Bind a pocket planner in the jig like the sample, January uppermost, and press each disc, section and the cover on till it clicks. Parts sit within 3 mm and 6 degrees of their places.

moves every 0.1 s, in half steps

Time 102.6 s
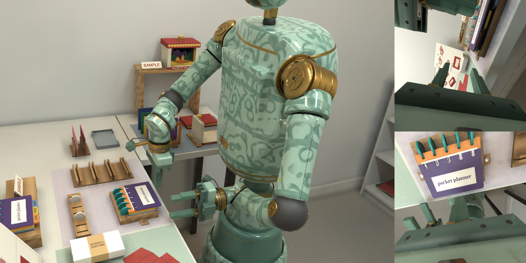C526 R483673495500600499460501592000e486630567 L495672469406501467501600500050e565638428

R514540495 L521472483500510502500
R502528498 L513482489500506502500
R494516498 L506490494500504502500
R488504495
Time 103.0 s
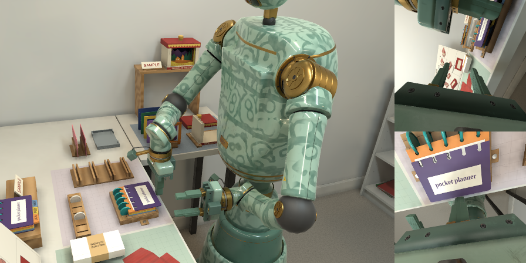C526 R483679494500600499460501592000e490633566 L497669467404500472500600500050e567633422

R482498493
R479498490
R480498493
R484498495
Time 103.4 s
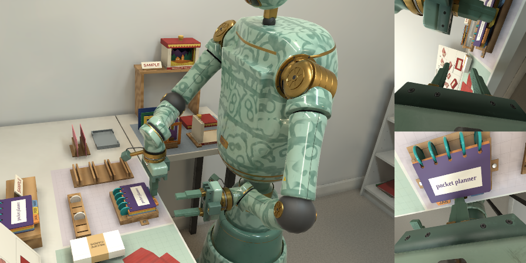C526 R479678492500600499460501592000e489631565 L497669467404500472500600500050e567633422

R492500497
R498500500500500500500
R502498500
R506494502
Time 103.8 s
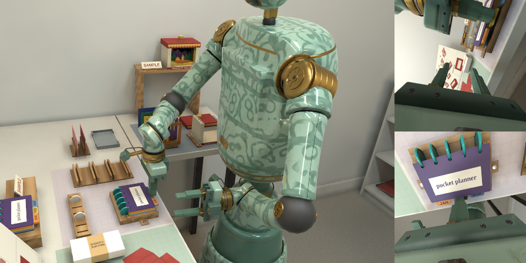C526 R479678492500600499460501592000e488631564 L497669467404500472500600500050e567633422

R506488502
R498482500
R477478490
R459482483
